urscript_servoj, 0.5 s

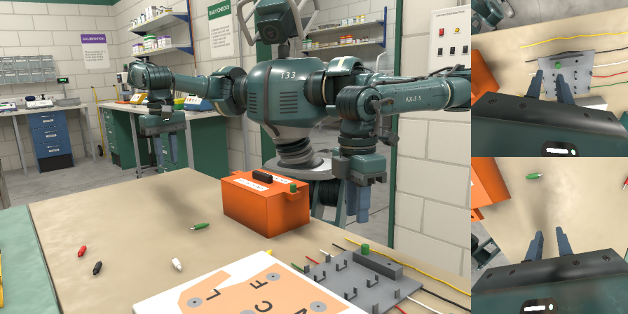R joints 108 31 -102 94 -75 87 -9, 475 -121 169, -1 -1 -100, 94 -35 -1, 26. L joints 89 66 -89 96 90 -90 -12, 462 373 103, 0 0 -100, 67 75 0, 27. Torso joints 386. Base. Camera 1104 567 383, -78 -58 -24, -58 81 -7
servoj([1.8775, 0.5437, -1.7756, 1.6392, -1.3058, 1.5222, -0.1485]) # right
rq_move(194) # right
servoj([1.5579, 1.1603, -1.5532, 1.6834, 1.5633, -1.5763, -0.2063]) # left
rq_move(192) # left
set_torso([0.386])
set_base([0.000, 0.000, 0.0000])

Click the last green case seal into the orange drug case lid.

servoj([1.5439, 1.1666, -1.5527, 1.6357, 1.5522, -1.5620, -0.2606]) # left
set_base([0.000, 0.000, 0.0001])
